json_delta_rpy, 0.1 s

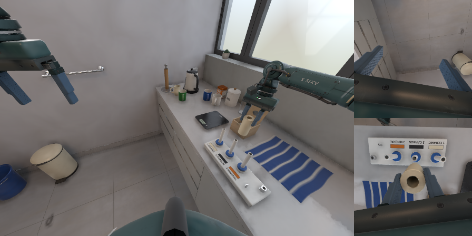R 517 -320 272, -16 20 -97, 80 60 -1, 40. L 382 317 460, 0 0 -100, 0 100 0, 110. Base. Camera 118 0 604, 78 -1 -62, -1 -100 0

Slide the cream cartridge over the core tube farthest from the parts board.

{"right": {"position": {"x": 0.4, "y": -0.1, "z": 0.1}, "grip": 0.27}, "base": {"forward": 9.9, "left": 2.3, "turn_left": 0.7}}
